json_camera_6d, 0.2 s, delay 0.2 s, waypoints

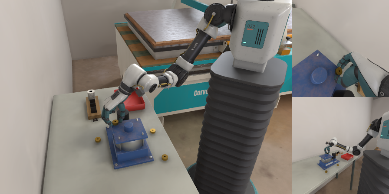R -132 105 991, 1 85 52, -92 21 -33, 29, tips 15 25 124, 24 69 125, 6 68 125, -10 41 66, -21 38 58. Base. Camera 754, -1 -85 -53
{"arm": {"position": [-0.132, 0.105, 0.991], "rotation": [0.394, 0.476, -0.787, -0.919, 0.212, -0.332], "gripper": 0.029, "thumb": [0.015, 0.025, 0.124], "index": [0.024, 0.069, 0.125], "middle": [0.006, 0.068, 0.125], "ring": [-0.010, 0.041, 0.066], "little": [-0.021, 0.038, 0.058]}, "base": [0.000, 0.000, 0.000]}

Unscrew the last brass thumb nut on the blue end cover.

{"arm": {"position": [-0.131, 0.106, 0.991], "rotation": [-0.481, 0.468, -0.742, -0.877, -0.245, 0.414], "gripper": 0.027, "thumb": [0.015, 0.027, 0.124], "index": [0.024, 0.066, 0.125], "middle": [0.006, 0.066, 0.125], "ring": [-0.010, 0.041, 0.065], "little": [-0.021, 0.039, 0.059]}, "base": [0.000, 0.000, 0.001]}
